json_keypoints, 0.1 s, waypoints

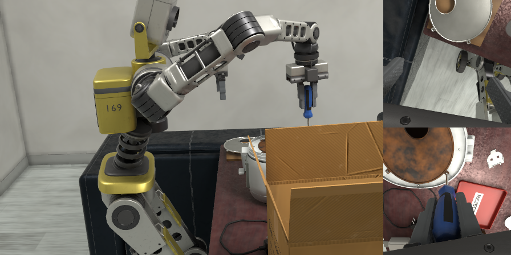R 493 -91 324, 3 1 -100, 99 11 3, 24. L 286 391 241, 0 0 -100, 0 -100 0, 110. Base. Camera 97 -1621 817, 3 94 -33, 100 -6 -7
{"right": {"points": [490.0, -91.9, 444.0, 471.4, -93.7, 323.4, 515.1, -88.7, 324.7]}, "left": {"points": [286.3, 390.6, 361.0, 286.5, 325.6, 241.1, 286.4, 455.6, 241.0]}, "base": [0.0, 0.0, 0.000]}

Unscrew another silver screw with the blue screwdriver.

{"right": {"points": [489.1, -92.8, 438.0, 482.6, -94.2, 317.8, 502.0, -89.2, 318.3]}, "left": {"points": [287.6, 390.3, 361.2, 287.7, 325.3, 241.2, 287.5, 455.3, 241.2]}, "base": [-0.2, 0.1, 0.000]}
